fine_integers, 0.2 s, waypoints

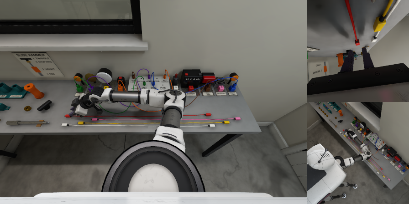R 596 446 851, -6 82 -57, -100 -9 -1, 24. Base. Head 0 55. Camera 242 -1 1448, 57 0 -82, 0 -100 0
59628,44638,85092,-17270,15729,8837,2357,0,0,0,1,9591

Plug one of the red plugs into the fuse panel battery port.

59376,47135,83891,-16781,16107,8579,2357,2,-15,2,-21,9586
